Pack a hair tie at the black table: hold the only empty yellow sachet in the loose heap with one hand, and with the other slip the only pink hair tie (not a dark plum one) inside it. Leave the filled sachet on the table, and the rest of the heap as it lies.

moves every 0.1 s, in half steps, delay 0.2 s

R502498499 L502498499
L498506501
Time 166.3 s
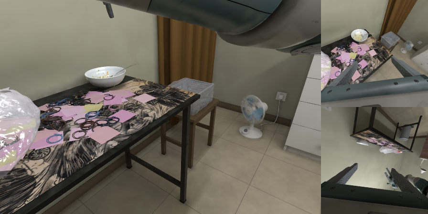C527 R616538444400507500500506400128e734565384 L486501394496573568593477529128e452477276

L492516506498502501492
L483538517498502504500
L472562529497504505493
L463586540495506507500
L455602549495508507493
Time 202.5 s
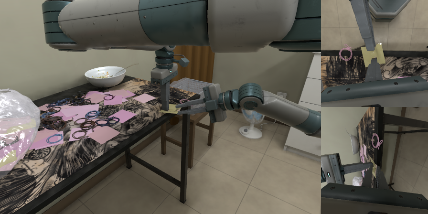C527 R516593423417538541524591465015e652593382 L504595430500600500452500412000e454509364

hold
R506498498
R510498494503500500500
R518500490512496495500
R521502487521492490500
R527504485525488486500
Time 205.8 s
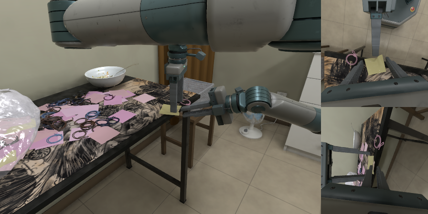C527 R521594421417537541533593483015e659591386 L516591425500600500471500404085e455508367

L502516499e503512500
Le501506502
L502502499500500500500
hold
hold
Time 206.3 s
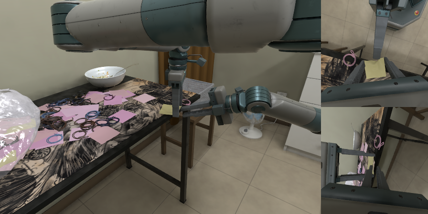C527 R521594421417537541533593483015e659591386 L516595425500600500478500402073e456510368

L502500499500500500492
hold
hold
hold
L502496499
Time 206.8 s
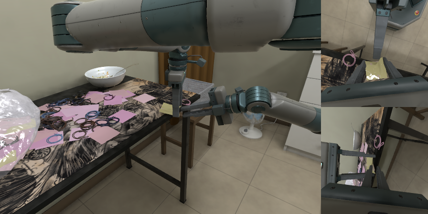C527 R521594421417537541533593483015e659591386 L516596425501600500478500402065e456510368

L502492499
L502488499
L502482499
L502478499
L502482499
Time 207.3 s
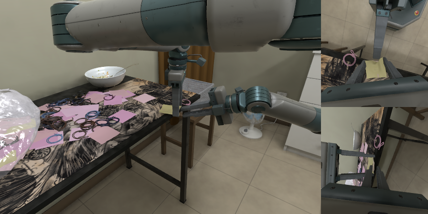C527 R521594421417537541533593483015e659591386 L516595425501600500478500402065e456510368

L502488499
hold
hold
hold
R511498498
R521498497500500500503
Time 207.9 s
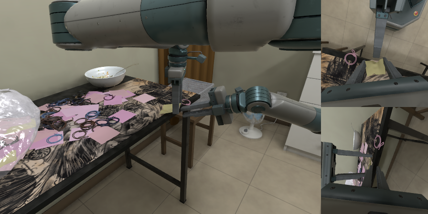C527 R521594421417537541533593483015e659591386 L516593425501600500478500402065e455509367

R536498506503504503500
R548498517505506506506
R557500536508514512500
R561500556511520517508e542530451
R556500568513524521500e529534438
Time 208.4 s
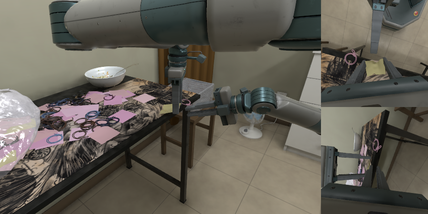C527 R527594422417535543532594484015e663592385 L516593425501600500478500402065e455509367

R550500573514524522500e517534433
R539500561513522518500e502528438
R529502546509516513500
R519500526506510508500
R510500512504506505500
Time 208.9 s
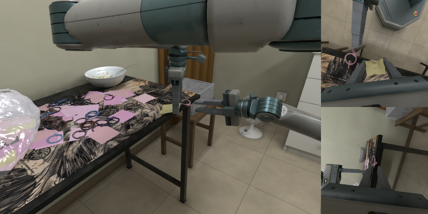C527 R536595436421521558517598488023e669598374 L516593425501600500478500402065e455509367

hold
hold
hold
hold
L499492498
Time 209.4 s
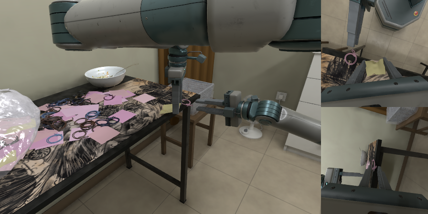C527 R538595438423517561514598489023e668600369 L516593425501600500478500402065e455509367

L497486500500500500494
L497482500
L497484500
L499488498
hold
hold
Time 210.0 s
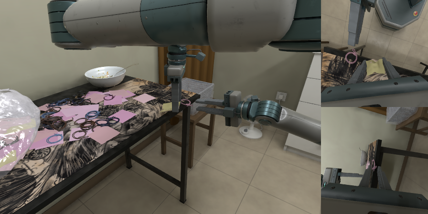C527 R538595438423517561514598489023e668600369 L515591425501600500478500402059e455508367

hold
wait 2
R498494494500496500500
R492490491499490498500
R483484483497480497500
R474480475496472493500
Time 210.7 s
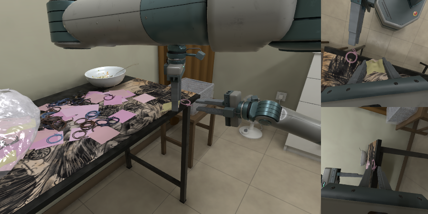C527 R537595438422517561514598489023e668600369 L515590425501600500478500402059e455508367

R466474466495464491500
R462472462495458488503
R459472459494456490500
R461472460495458488500e505396638
R459478464495464488500e489402620
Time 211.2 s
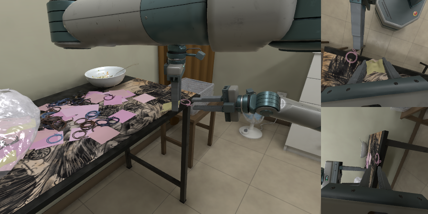C527 R532591433413522545520597490026e672591387 L515590425501600500478500402059e455508367

R457480471495472488500e474412599
R456486477495482488500e462434569
R457490484497490490500e457454545
R467494489
R476496494499498496500
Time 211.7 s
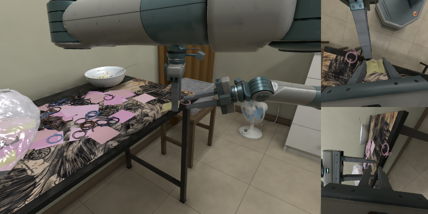C527 R523587427408530523529595493026e670574408 L515590425501600500478500402059e455508367

hold
R495498497
hold
hold
R502498499
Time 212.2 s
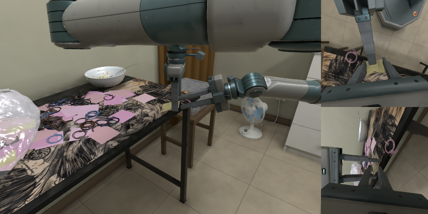C527 R518586425408534521533594492026e665571411 L515590425501600500478500402059e455508367

hold
R499498498
R493500501
R486502502
R484502503
R486496502
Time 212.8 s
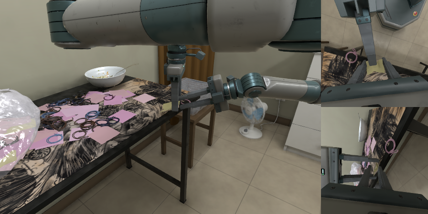C527 R517587426408534521533594492026e664571411 L515590425501600500478500402059e455508367

R491490502
R493484501
R494482500
R494484500
R497488500
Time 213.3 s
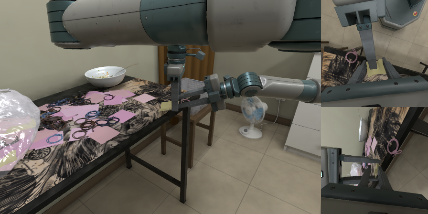C527 R514586426408534521533594492026e661571411 L515590425501600500478500402059e455508367

hold
hold
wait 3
R500492497
R497486497
R493482498
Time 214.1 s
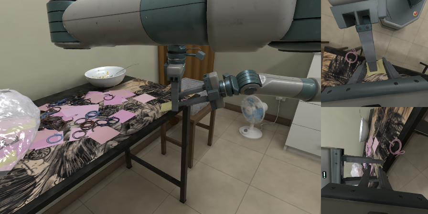C527 R514584426408534521533594492026e660570412 L515590425501600500478500402059e455508367

R493482498
R496486498
R499490498
hold
hold
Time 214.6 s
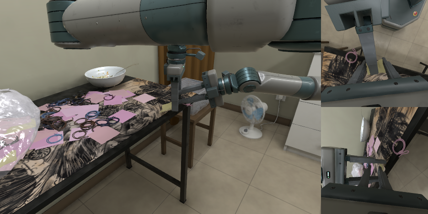C527 R512582426408534521533594492026e659569413 L515590425501600500478500402059e455508367

R502498499
hold
R507498496
R517496496e514492507
R529498494
R536500490
R541508489501500504510 L502498499
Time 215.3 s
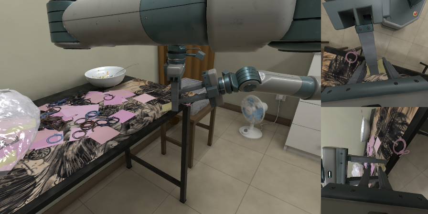C527 R513581426408534521533594492026e659569413 L515590425501600500478500402059e455508367

R543514489502500511500
R538522492504500517500
R532526494505500522500
R522526495504500520500
R513518497503500513500
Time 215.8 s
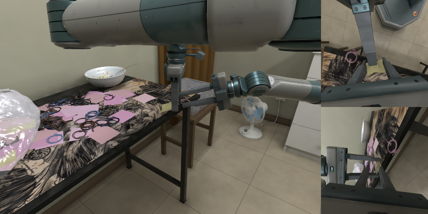C527 R520583425407530522529596493036e668573409 L515590425501600500478500402059e455508367

R506508498
hold
hold
hold
R494502502497500490478
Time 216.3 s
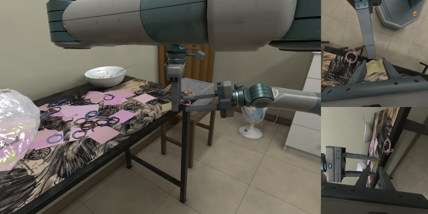C527 R523587424405521522520598495036e671580402 L515590425501600500478500402059e455508367

R485506507495500478500
R474504509492500470500
R468500509493500467500e443418575
R468496506494500474500e446430560
R473496505
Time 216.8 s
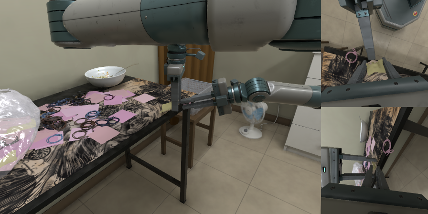C527 R520588425408532521531595492014e668575408 L515590425501600500478500402059e455508367

R477498504
R481498503
R487498503
hold
hold
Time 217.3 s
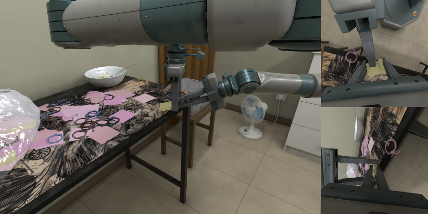C527 R514588427411541521539591490014e660566415 L515590425501600500478500402059e455508367

R502498499
hold
hold
R510498497
R519496494
R526494494500500497500
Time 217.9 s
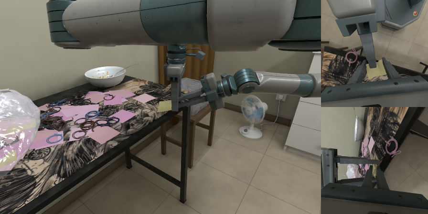C527 R514588427411541520539591490014e658566415 L515590425501600500478500402059e455508367

R526490491498500491503
R520488493496500483500 L503496497497500490500
R512486495494498474503 L503496497495500478500
R502484499493498467500e457412555 L502496499493500467500
R494482500493500464500e445402555 L502496499493500461500
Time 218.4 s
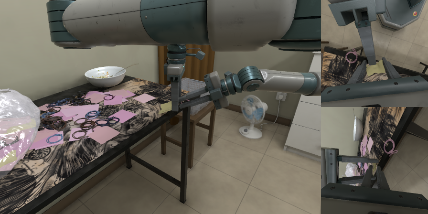C527 R518587426413544520543590489017e661564416 L515590425502600499478500402059e455508366

R493484501492500462500 L502494499492500460500
R493488501492500462500 L503494497491500458500
R494490500491500465500 L503492500492500460500
R496492498494500468500 L503494500492500462500
R496494498495500475500 L503494500495500470500
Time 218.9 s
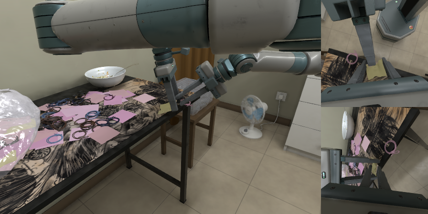C527 R517585426426565517563576485020e651547426 L515590425527596493478499403059e451510359

R499494498497500484500 L503494500496500480500
L503496500498500489500
hold
R502498499
hold
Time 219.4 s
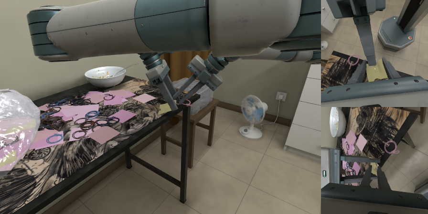C527 R516584426437576515574565483020e642537428 L515589425545589489478500403059e450512356

hold
hold
R496506495
R490514495
R486520496
R483522499
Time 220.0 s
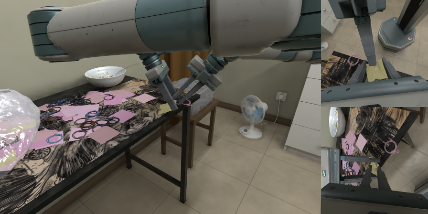C527 R515584426437576515574564483020e642537428 L515589425546588489478500403059e450512356

R484520500
R486518502
hold
hold
hold
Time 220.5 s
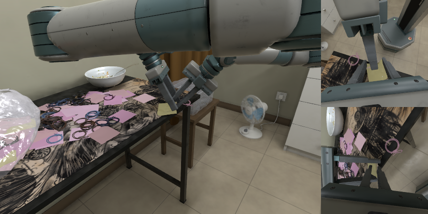C527 R512589426437576515575564483020e639540426 L515589425546588489477500403059e450512356

hold
R502498499
hold
R506494498
R512486495e508488506
R522480495501500504500
R528478492502500511506 L503496497500500500506
R530486492505500522500 L500496497501500504500
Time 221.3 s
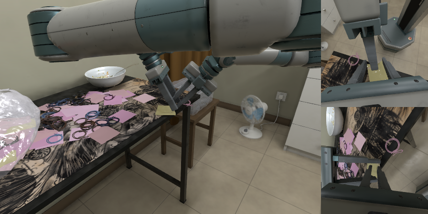C527 R512589426437576515574565483020e639540426 L515589425546588489477500403059e450512356

R529494491507500533510 L499492498503500510509
R529502491509500542500 L494488500505500522500
R529504491511500546504 L490482501508500530510e504472517
R531504490512500548500 L489478502508500538500e507468523
R531504490512500548500 L487476503508500540504e507472523
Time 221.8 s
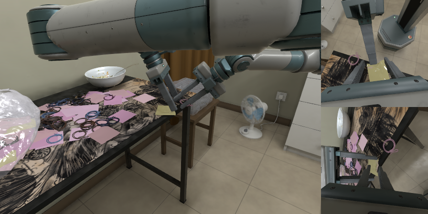C527 R517587425426565517563576485030e651548425 L515588425542590490478500403074e450511356

R526502491511500541500 L489478502510500536500
R522502492509500532500 L489482502509500529500
R515500493505500522500 L493486501506500519500
R509500495503500513503 L497492500
hold
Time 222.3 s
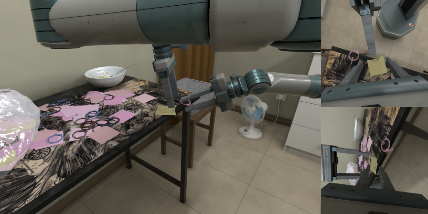C527 R522588424410539521538592491034e667568414 L512584426518598496478500403088e451506360

hold
hold
hold
hold
hold
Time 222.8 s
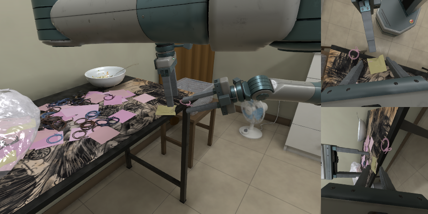C527 R523588423408534521533594492037e669572410 L512584426514599497478500403088e452505361

hold
hold
hold
L502500496
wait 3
R496500498499498493495
R492502499497496484488
R482506500495492473500e455414567
R477512501494490463492
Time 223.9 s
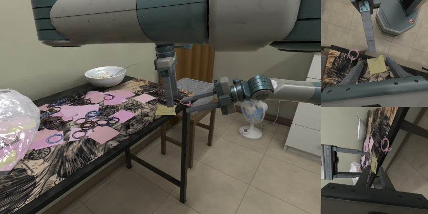C527 R523588423409535521534594492032e669572411 L512584426514599497478500403088e452506360

R473512502492488457500
R474514501492488454497
R474510501493490458500
R474508501494494466500e419402535 L502496499
R480506501496496474500
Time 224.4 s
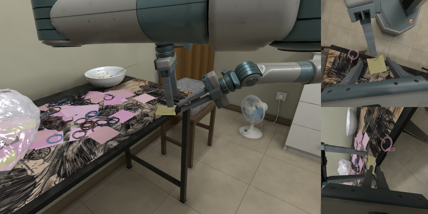C527 R518591424418556513555583491014e657552424 L512584426514599497478500403088e452506360

R484504500497498481500
R492502499
hold
hold
hold
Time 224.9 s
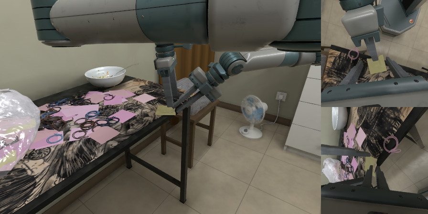C527 R513593424429570509570571491014e645538429 L512584426514599497478500403088e452505360

R494498500
R487498500
R483498501
R483498501
R487498500
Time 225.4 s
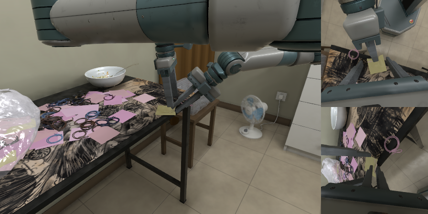C527 R512593424430571509570571491014e644538428 L512584426514599497478500403088e452505360

hold
hold
hold
hold
hold
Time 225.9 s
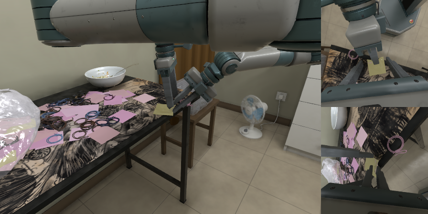C527 R510593425430571509570571491014e641537428 L512584426514599497478500403088e452505360

R503498497500500500486
hold
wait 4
R500494500 L499498498499500496500
R500492500 L496498498497500490500
R499488498 L489500499495500478500
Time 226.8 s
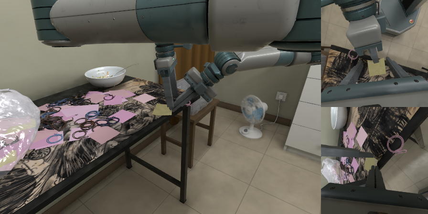C527 R510593425430571509570571491002e641538428 L512584426514599497478500403088e452505360

R497484500 L484500500492500470500
R497480500 L479502500490500461500
R497478500 L476500500489500457500
R494478500 L474500501491502455500
R494478500 L476498502491500458500
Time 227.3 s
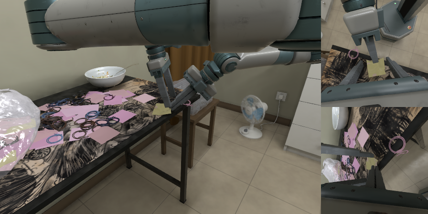C527 R509591425430571509570571491002e641536428 L509584426529596493477499403088e450507356

R493478501 L480498501493500467500
R493478501 L487496500495500475500
R493480501e487482503 L494496500498500486500
R493480501 L499496498
R494484500
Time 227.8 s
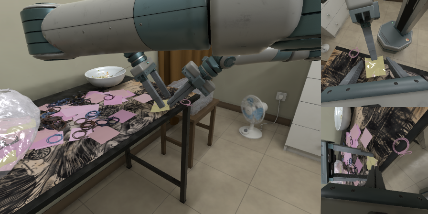C527 R508587425430571509570570491002e639534429 L504585426553584487477499403088e449511354

R496488498
R499492498
hold
hold
hold
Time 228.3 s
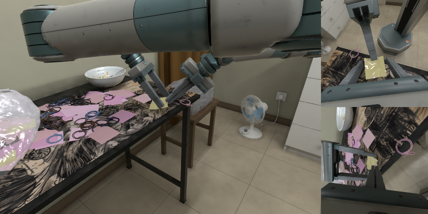C527 R506584425430571509570571491002e638531429 L504584426556582487477500403088e449512353

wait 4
R502498499497500497500 L503498497499500496500
R502498499496500493500 L506500498498500491500
R502500499494500487500 L507504496496500483500
R500500500490500479500 L510506497494500474500
R500502500488502474500 L512510495492500470500
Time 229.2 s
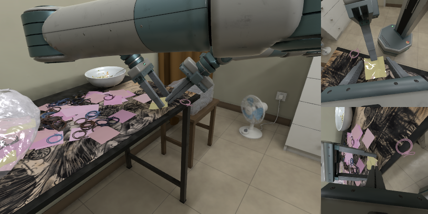C527 R506584426432573508572569490002e637531429 L504585426558580486477500403088e449512353

R499502498485502470500 L515512495492500470497e513526521
R500502497487502469500 L519514494494500474497
R502502496487502469500 L522514495496500480500
R502500499487502469500 L523514493497500487500
R502500499487502472500 L522514492498500491500
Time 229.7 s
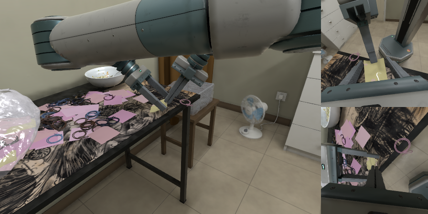C527 R505585426446584502583553484002e628523428 L507587426572567482477500403088e451517356

R502500496489500478500 L519510494499500493496
R502498496493500485500 L515506495
R503498497495500491500
R503496497 L506500498
hold
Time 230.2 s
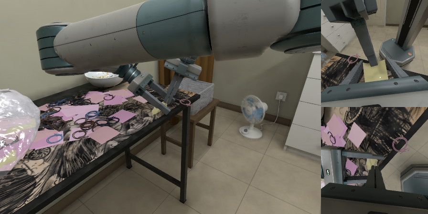C527 R505586426461592495590538480002e617519424 L510590425576562481476500403084e452520357

hold
hold
L502496499500500500489
hold
hold
hold
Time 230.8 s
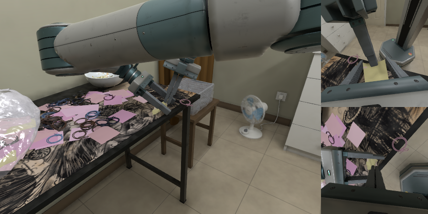C527 R505586426462592495591536480002e616518423 L510590424576562481476500403080e452520357

L502498499500500500494
hold
hold
hold
R502498499 L503498497500500500497
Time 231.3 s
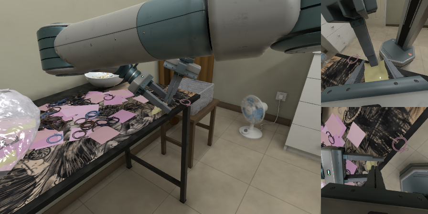C527 R505586426462592495591536480002e616518423 L510590425577562481476500403067e452520357

R500496500
R500492500
R497490500
R497488500
hold
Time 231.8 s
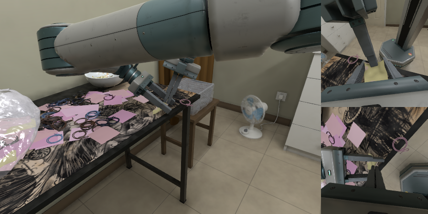C527 R505585426462592495591536480002e616518423 L510590425577562481476500403064e452520357

R500492500
hold
R502496499
hold
hold
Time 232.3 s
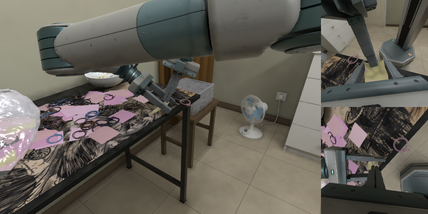C527 R504584426462592495591536480002e615517423 L510590424577562481476500403064e452520357

R502496499 L502496499500500500496
R500494500
R500492500
hold
R500494497
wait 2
